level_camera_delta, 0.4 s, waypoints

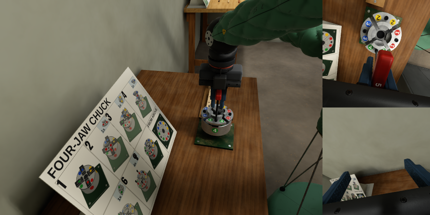R 175 108 996, -94 29 -15, -3 37 93, 110. L 138 420 546, 0 100 0, 97 0 -23, 15. Camera 1416, -5 61 79, 100 8 0

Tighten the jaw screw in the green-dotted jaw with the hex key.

R499500500500500500500 L499500502500601500486
